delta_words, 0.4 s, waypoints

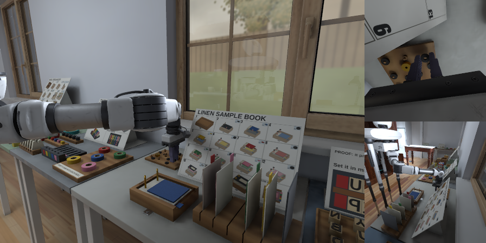R -39 349 828, 0 100 1, -58 1 -82, 18. Base. Camera 392, 0 21 98, 100 1 0

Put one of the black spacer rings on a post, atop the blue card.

R left 36 up 65 near 145 tipaway 0 close 3 B500500500
